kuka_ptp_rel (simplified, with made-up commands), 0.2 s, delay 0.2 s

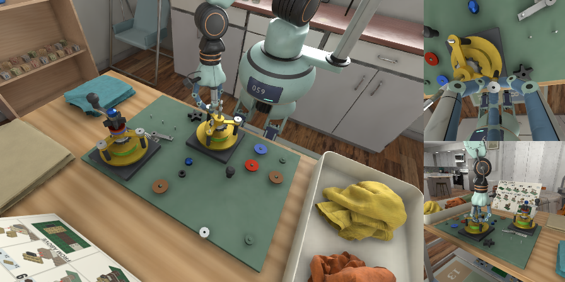R joints 21 22 130 27 21 87, 342 -105 118, 7 10 -99, -67 -73 -12, 18, tips 0 -18 146, 14 9 145, -15 7 144. Torso joints 281. Base. Camera 821 136 553, -60 -27 -75, -49 87 8

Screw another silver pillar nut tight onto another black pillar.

PTP_REL {A1 0.49, A2 0.11, A3 -0.08, A4 1.28, A5 0.25, A6 22.52}
GRIP(2.9)
SET_thumb({thumb_x 0.0, thumb_y -0.9, thumb_z 1.1})
SET_index({index_x 1.0, index_y 0.2, index_z 1.0})
SET_middle({middle_x -0.8, middle_y 1.7, middle_z 0.6})
